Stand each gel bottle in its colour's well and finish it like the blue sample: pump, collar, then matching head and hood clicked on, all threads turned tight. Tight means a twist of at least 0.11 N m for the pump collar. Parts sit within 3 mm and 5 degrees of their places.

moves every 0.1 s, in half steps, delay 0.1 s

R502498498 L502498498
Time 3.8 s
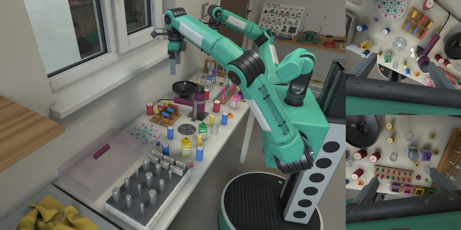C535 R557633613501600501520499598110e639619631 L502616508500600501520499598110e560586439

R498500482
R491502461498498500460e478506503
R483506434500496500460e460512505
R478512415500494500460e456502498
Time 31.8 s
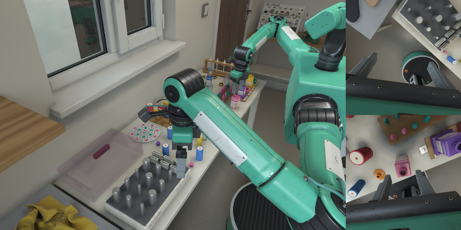C535 R588674555501600500572500569053e650600623 L505622371500600501503499600110e571608320

R502550502e486516501
R502540502e488514501
R502528500
R502516500
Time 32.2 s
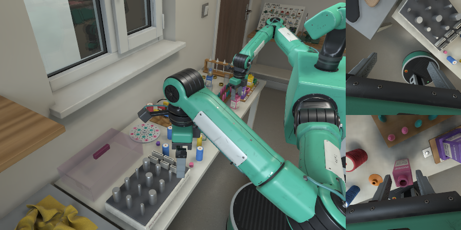C535 R588683555501600500572500569053e647603623 L505622371500600501503499600110e571608320

hold
hold
R502498502500500502480
hold
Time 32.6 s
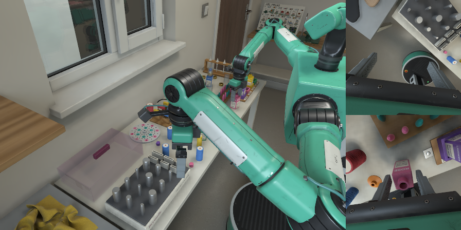C535 R588684555500600500572500569040e647603623 L505622371500600501503499600110e571608320

hold
hold
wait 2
R502476500500498500504
R502450502
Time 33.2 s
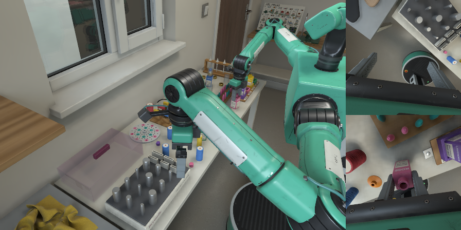C535 R588682555500600500572500570037e648603623 L505622371500600500503500600110e571608320

R506428507
R509412514498498500500
R516408527498494500500e558482501
R526416541500492500500e568492501
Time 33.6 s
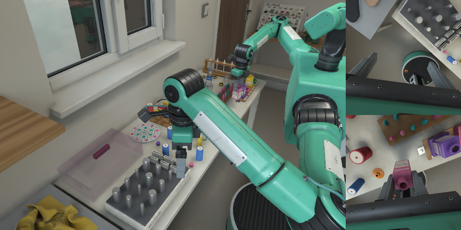C535 R589667557500600500571500571036e654600623 L505622371500600501503499600110e571608320

R536432557500490500500
R543450570500490500500
R547470581500490500500
R550488585500490500500
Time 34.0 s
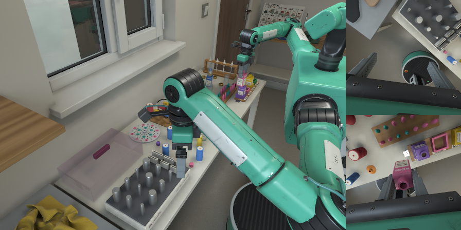C535 R598653573499600499565501576036e678607623 L505622371500600501503499600110e571608320

R550500585500490500500
R550510585502490500500
R545528580502490500500
R540548569502490500500
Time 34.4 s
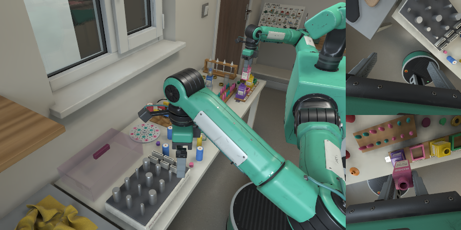C535 R609655591500600499559501581036e696621619 L505622371500600501503499600110e571608320

R530562551502492500500
R517566531502492500500e531532485
R507558513500494500500
R503544503500496500500
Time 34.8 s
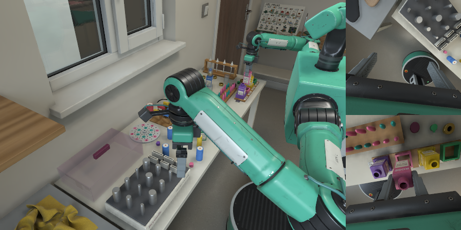C535 R613667599500600500554500584036e703627616 L505622371500600500503500600110e571608320

R504524501
R504506499
hold
hold
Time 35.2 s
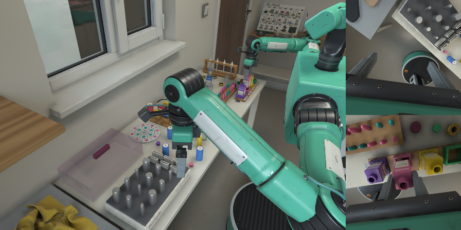C535 R614672599500600500553500585036e705628615 L505622371500600500503500600110e571608320

R500512500
R500526500
R502532500
R502532500
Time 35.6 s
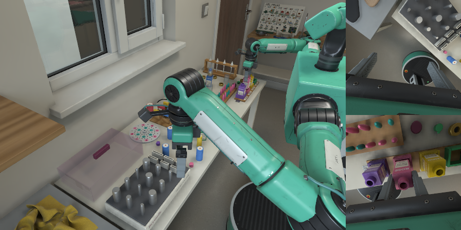C535 R613677599501600500553500585036e705628615 L505622371500600500503500600110e571608320

R502528500
R502520500
R502510500
R502502498
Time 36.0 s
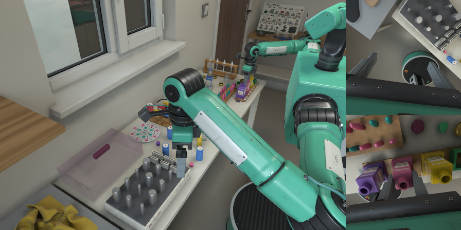C535 R613681599500600500553500585036e705628615 L505622371500600500503500600110e571608320

hold
hold
R502502500498500500514
hold
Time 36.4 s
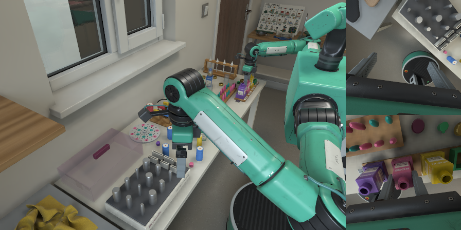C535 R613681599500600500553500585044e705628615 L505622371500600501503499600110e571608320

hold
hold
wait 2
R500472498
R496446493
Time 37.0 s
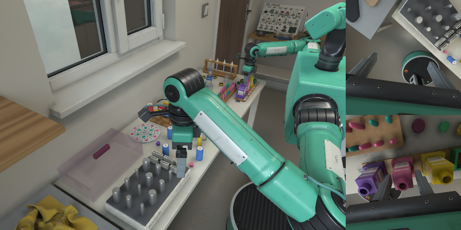C535 R613681599500600500553500585050e705628615 L505622371500600500503500600110e571608320

R486430475502508500500
R475428454502516500503
R460438435500520500500
R451456421500522500500
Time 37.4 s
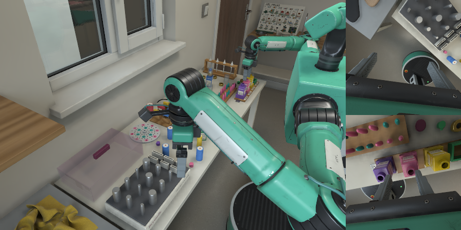C535 R609666592500600500560500580053e695621620 L505622371500600500503500600110e571608320

R445472414500524498500e395424526
R444482410500524498500e387416518
R445488412500524500500e382422507
R442494411500524500500e379426499
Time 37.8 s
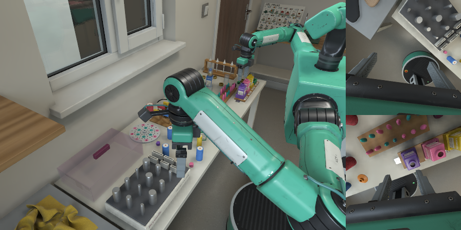C535 R596661573501600501573499568053e671604624 L505622371500600500503500600110e571608320

R441498411498524500500e374432488
R441502413498524502500e373442476
R441506413500524502500e372448468
R441508411500524502500e371456458
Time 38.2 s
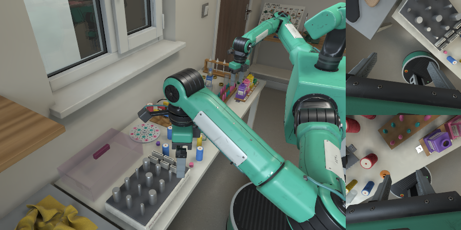C535 R583661553500600501584499554053e643590619 L505622371500600500503500600110e571608320

R441510411498524500500e378464450
R441510411498524500500e380474443
R441510413500524502500e387478438
R439512415500524502500e394482432
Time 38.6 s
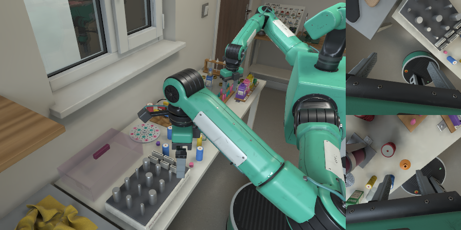C535 R570663533501600501592499538053e616583606 L505622371500600500503500600110e571608320

R439512413498524502500e401488428
R439510413498524502500e409494425
R439510415498524502500e416496421
R438510416500524502500
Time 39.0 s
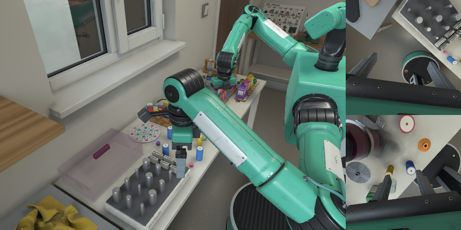C535 R557666514501600500598499521053e596581590 L505622371500600500503500600110e571608320

R437510414500524502500
R439510415498522502500
R445510422498520502500
R451508431499520504500e454508426
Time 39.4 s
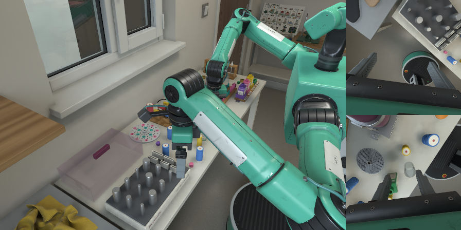C535 R543669494501600500600499504053e581582572 L505622371500600501503499600110e571608320

R460506443498516502500e465506436
R471502462500510502500
R485502481500506502500
hold
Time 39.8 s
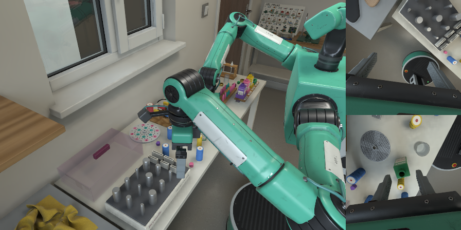C535 R535670483500600501600500493053e576583562 L505622371500600501503499600110e571608320

R502498502
hold
R502500502
R502516502500494500500
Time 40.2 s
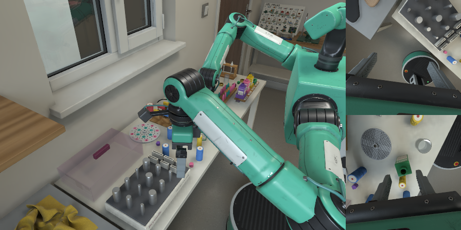C535 R535670483500600500600500493053e576583562 L505622371500600501503500600110e571608320

R503534503500488500500
R503546503500488500500
R503550503500492500500
R502540502
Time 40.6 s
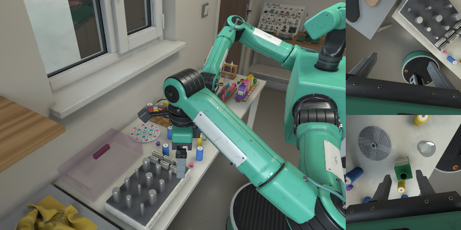C535 R535678483500600500600500500053e574589562 L505622371500600501503499600110e571608320

R502528502
R502514502
hold
hold
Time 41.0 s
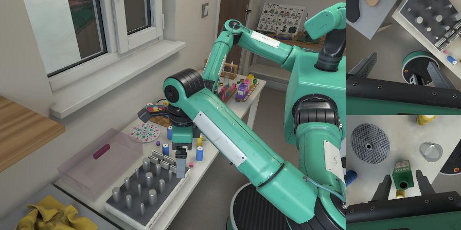C535 R535684483500600500600500500053e573591561 L505622371500600501503499600110e571608320

R502498502498500500479
hold
R502498502500500500500
hold
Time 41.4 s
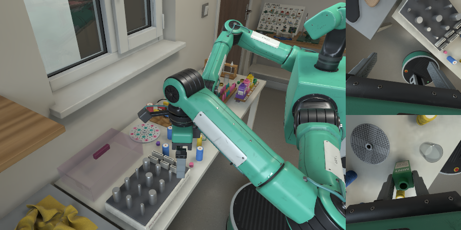C535 R535684483500600500600500500037e573591562 L505622371500600501503499600110e571608320

hold
hold
R504474501500500500504
R505444503
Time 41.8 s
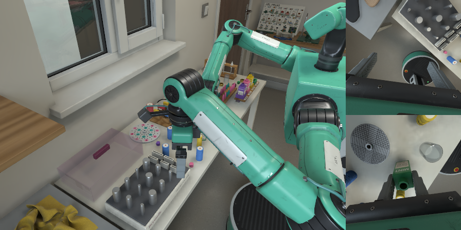C535 R535682483500600500600500500037e573590562 L505622371500600501503499600110e571608320

R508418508
R514406517500504500500e529450518
R527412537500506500500e541448536
R542428558500508500500e552456556
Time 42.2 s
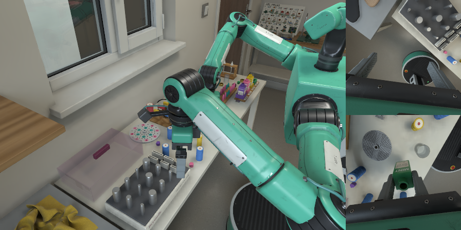C535 R538664488500600500600500498037e580580567 L505622371500600501503499600110e571608320

R555454578500510500500e558472573
R561476587500510500500e561486578 L503496503498500500500
R561486588500508498500e567490579 L502498502
R562486590500508498500
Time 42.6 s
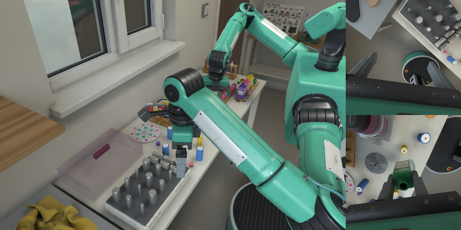C535 R550657506500600500600500491037e594575584 L505622371500600500503500600110e571608320

R563486588500510500500
R563486588500510500500
R562486590500510498500e590506572
R562484590500508498500e597508566
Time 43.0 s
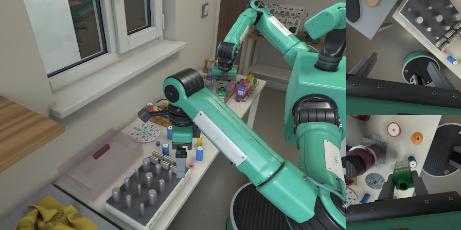C535 R563654525500600500599500484037e614576601 L505622371500600500503500600110e571608320

R561484588500508500500e603516563
R561486588500510500500e606526558
R561486588500510500500e608532551
R561486588500508498500e611538546
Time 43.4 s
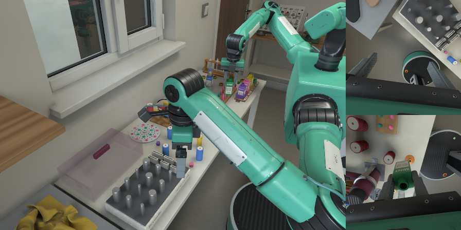C535 R576651545499600500597501477037e638581614 L505622371500600500503500600110e571608320

R562484590500508498500e614546540
R561486588502508500500e612552532
R562488590502508500500e612560523
R560488591500508500500e610566516
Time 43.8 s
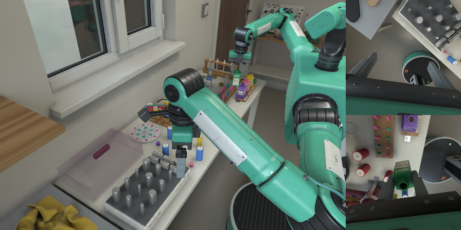C535 R589648564500600500596500471037e664593621 L505622371500600500503500600110e571608320

R559488589500510500500
R559492589500510500500
R559494589502508498500
R558496591502508498500
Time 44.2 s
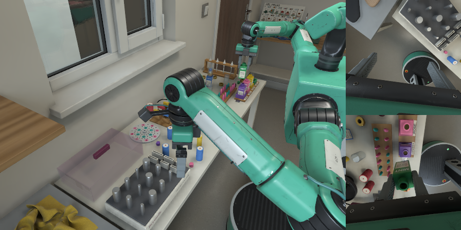C535 R602646584500600500593500464037e685610622 L505622371500600500503500600110e571608320

R558500589500508500500
R559504589500508500500
R559506589502510500500
R559512589502510500500e551568474
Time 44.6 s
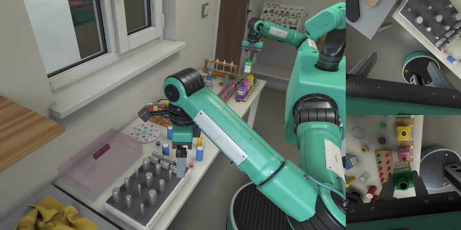C535 R615647603499600499591500458037e701626617 L505622371500600500503500600110e571608320

R557520587502508500500e549554472
R557528587500508500500e554530469
R556540582502510498500e554510469
R550552575502510500500e552500468
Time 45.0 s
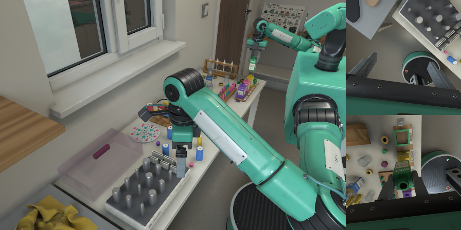C535 R627654621500600499588500452037e713635610 L505622371500600500503500600110e571608320

R538562559502508500500e547492471
R528568541502508500500e534488478
R516562523502506500500e523498484
R507546511500504500500
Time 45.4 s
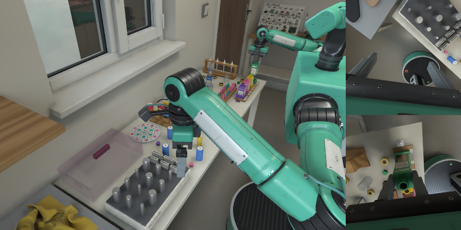C535 R633668631500600500585500447037e721634605 L505622371500600500503500600110e571608320

R503524503
hold
hold
hold
hold
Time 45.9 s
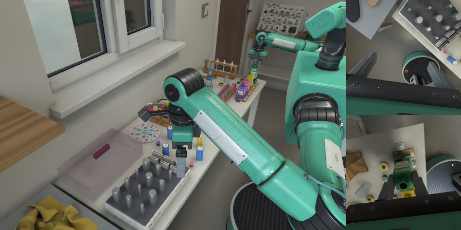C535 R634671631500600500585500447037e721634604 L505622371500600500503500600110e571608320

hold
R500498498
hold
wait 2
R502512498
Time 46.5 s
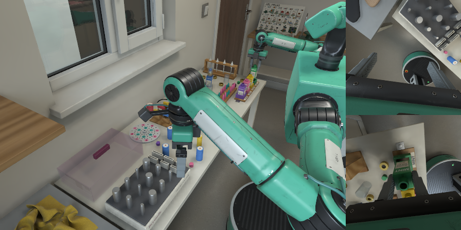C535 R633671631500600500585500447037e721633605 L505622371500600500503500600110e571608320

R502526498
R502532498
R502532498
R502530498
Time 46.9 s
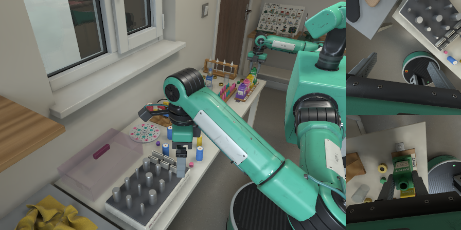C535 R634678631501600500585500447037e722633604 L505622371500600500503500600110e571608320

R500522498
R502510498
R502502498
hold
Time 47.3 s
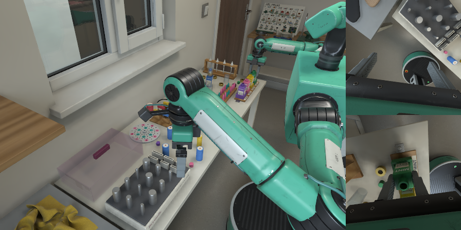C535 R633681631500600501585500447037e722633604 L505622371500600500503500600110e571608320

hold
R502500498498502502513
hold
hold
hold
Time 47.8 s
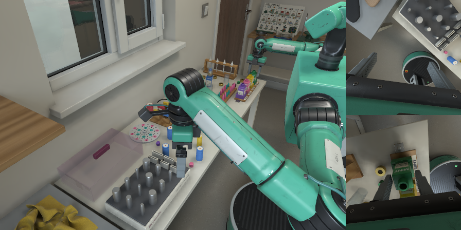C535 R633681631500600500584500446050e723633603 L505622371500600500503500600110e571608320

hold
hold
R500476500e495506503
R498450502500496500500e488502509
R490432509500482500500e477494518
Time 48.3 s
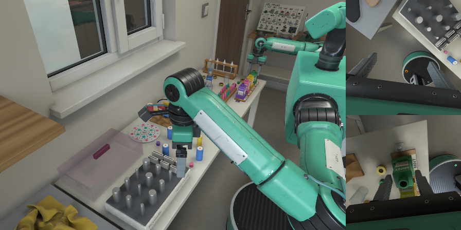C535 R633676631499600500585500447050e722633604 L505622371500600500503500600110e571608320

R479430515502464500477e465486527
R466442528502444500500e456480533
R454462539500432500500
R445480547500426500500
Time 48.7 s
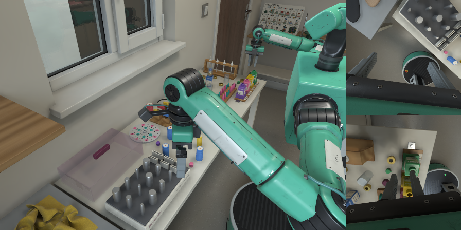C535 R625664637500600500598500483027e713629611 L505622371500600500503500600110e571608320

R443494548502426500500
R441496548502426502500
R443496548502426502500
R444496550502426502500
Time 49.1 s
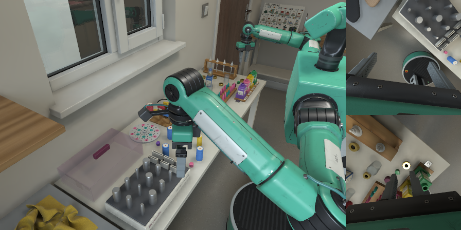C535 R612663647500600500593500538027e700622618 L505622371500600500503500600110e571608320

R445496547502430502500
R454496539502440502500
R466498530502454502500
R483498516500474502500
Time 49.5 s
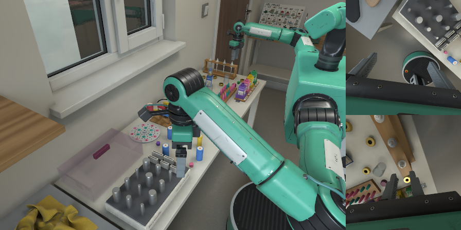C535 R602663656500600500567500574027e689618622 L505622371500600500503500600110e571608320

R497498505500492500500
hold
hold
R502520498
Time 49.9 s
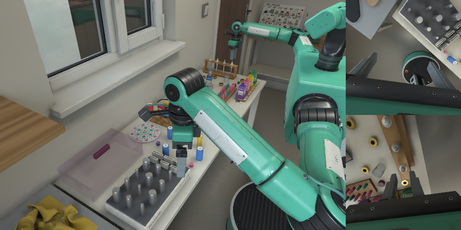C535 R601663657500600500564500577027e688618622 L505622371500600500503500600110e571608320

R500542498
R502544498
R502536498
R502518500
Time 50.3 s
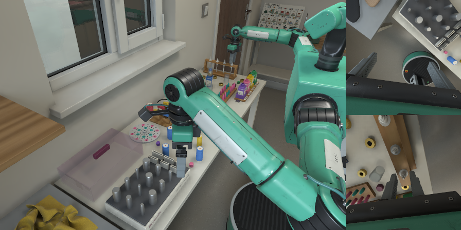C535 R601672657500600500564500577027e688619622 L505622371500600500503500600110e571608320

R502504500
hold
R502498498500500500482
hold
hold
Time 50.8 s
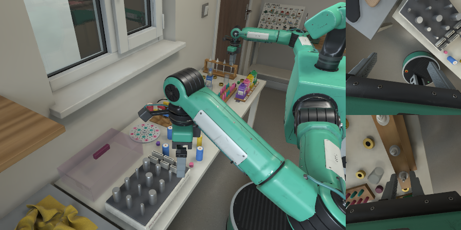C535 R601673657500600500564500577012e688619622 L505622371500600500503500600110e571608320

hold
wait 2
R502474500
R502446500
R502420498
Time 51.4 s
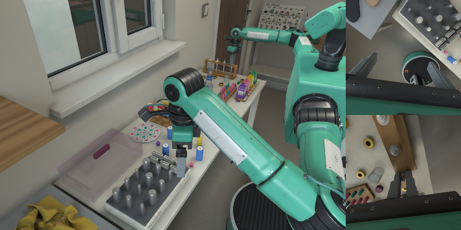C535 R601669657500600500564500577011e688619622 L505622371500600500503500600110e571608320

R500404492
R502398481
R503404469e492482500
R503430444e503488497
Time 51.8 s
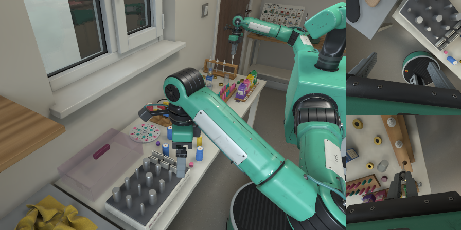C535 R601649654500600500564500577011e686616622 L505622371500600500503500600110e571608320

R504460419e512500497
R506488402e517508494
R505504396e518508496
R504514394e516508496
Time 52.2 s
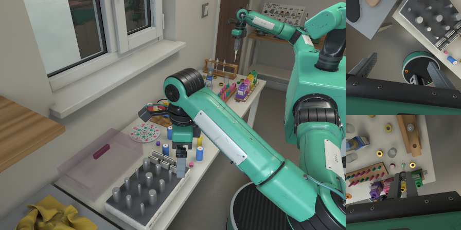C535 R602642636500600500564500576011e690617621 L505622371500600500503500600110e571608320

R506514392
R506514392
R504514392
R504514394
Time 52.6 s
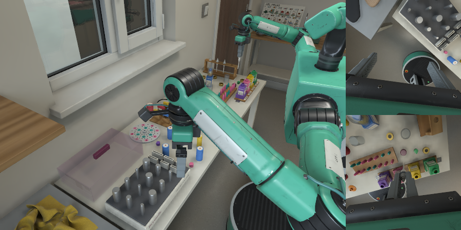C535 R602645613500600501564499576011e691617621 L505622371500600500503500600110e571608320

R504514394
R506512402
R507512412
R505510431
